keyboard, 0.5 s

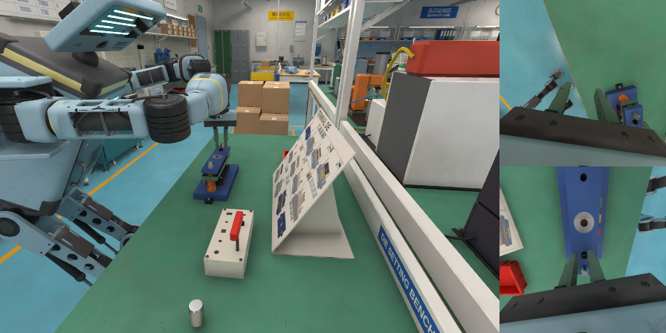R -102 320 889, 0 100 1, -100 0 -9, 20. L -195 283 1084, 0 100 -1, 80 -1 -60, 45. Base. Camera 449, 0 42 91, 100 0 0

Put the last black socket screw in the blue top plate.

R> d31 r13 s68 q13 z19
